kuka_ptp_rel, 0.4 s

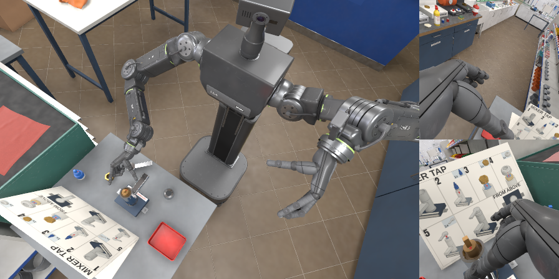R joints 25 48 -49 114 -4 -54 132, 559 -174 177, 57 59 -58, 72 -70 -1, 60, tips 13 -11 103, 13 88 104, 5 36 64, -8 33 55, -18 33 50. L joints 7 115 34 119 103 -62 116, 449 256 628, 50 -68 -54, -71 -68 21, 81, tips 13 10 103, 18 -89 104, 3 -89 105, -11 -90 102, -24 -88 86. Torso joints 813. Base. Camera 654 175 1049, -45 -18 -88, -55 83 11

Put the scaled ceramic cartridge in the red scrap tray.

R: PTP_REL {A1 0.55, A2 -1.86, A3 -0.51, A4 -1.96, A5 -0.69, A6 0.32, A7 -0.33}
R: GRIP(43.3)
R: SET_thumb({thumb_x 0.2, thumb_y 14.8, thumb_z 1.2})
R: SET_index({index_x -0.5, index_y -11.1, index_z 1.4})
